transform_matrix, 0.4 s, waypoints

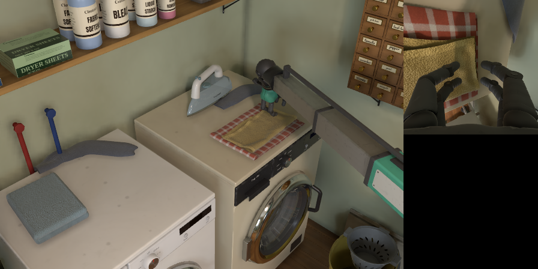R 934 -448 55, 4 -43 -90, -1 -90 43, 38, tips 18 -27 147, 18 27 147, -18 27 147, -18 -27 147. Camera 73 839 1062, 57 -56 -60, -71 -70 -2
matrix: 0.999 -0.009 0.043 0.934 0.011 -0.903 -0.429 -0.448 0.042 0.429 -0.902 0.055; gripper: 0.038; thumb: 0.018 -0.027 0.147; index: 0.018 0.027 0.147; middle: -0.018 0.027 0.147; ring: -0.018 -0.027 0.147

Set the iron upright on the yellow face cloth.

matrix: 0.949 -0.068 0.309 0.932 0.075 -0.900 -0.429 -0.442 0.308 0.430 -0.849 0.068; gripper: 0.046; thumb: 0.018 -0.031 0.147; index: 0.018 0.031 0.147; middle: -0.018 0.032 0.147; ring: -0.018 -0.031 0.147
